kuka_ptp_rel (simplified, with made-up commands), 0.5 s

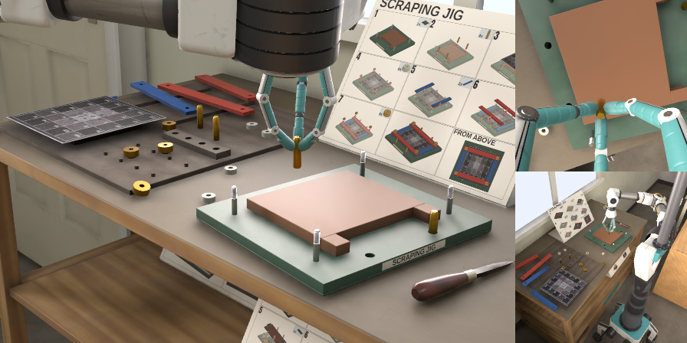R joints 80 60 -74 104 -94 97 -2, 482 -256 127, 0 1 -100, -71 -71 -1, 7, tips 0 -10 199, 8 5 199, -8 5 199. Torso joints 371. Base. Camera -222 -1118 508, 55 75 -36, 81 -59 0

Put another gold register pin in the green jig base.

PTP_REL {A1 -3.44, A2 11.67, A3 1.24, A4 -4.49, A5 0.20, A6 -3.41, A7 -15.89}
GRIP(0.0)
SET_index({index_x 0.9, index_y -1.3, index_z 0.5})
